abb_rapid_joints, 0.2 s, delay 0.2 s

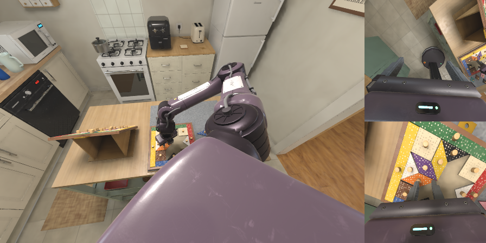R joints 55 74 -88 120 -60 -32 -32, 361 -301 69, 16 -6 -98, -34 -94 0, 32. L joints 147 27 -137 90 -78 48 137, 511 224 451, 0 0 -100, 0 -100 0, 110. Torso joints 915. Base. Head -57 52. Camera 98 -63 719, 33 -51 -79, -84 -54 0
T_ROB_R: MoveAbsJ [55.3,73.8,-88.0,119.8,-60.2,-32.0,-31.9], vmax, fine, tool0;
T_ROB_R: g_MoveTo 31.6;
T_ROB_L: MoveAbsJ [146.8,27.3,-136.7,90.0,-78.0,48.0,136.9], vmax, fine, tool0;
T_ROB_L: g_MoveTo 110.0;
Set_torso [915.5];
Set_base [0.0,0.0,0.0];
Set_head [-57.0,52.3];

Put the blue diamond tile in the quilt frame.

T_ROB_R: MoveAbsJ [50.7,91.8,-88.6,124.8,-51.7,-28.4,-28.1], vmax, fine, tool0;
T_ROB_L: MoveAbsJ [146.7,27.2,-136.8,89.9,-78.0,48.0,136.8], vmax, fine, tool0;
Set_base [-0.1,-0.2,0.0];
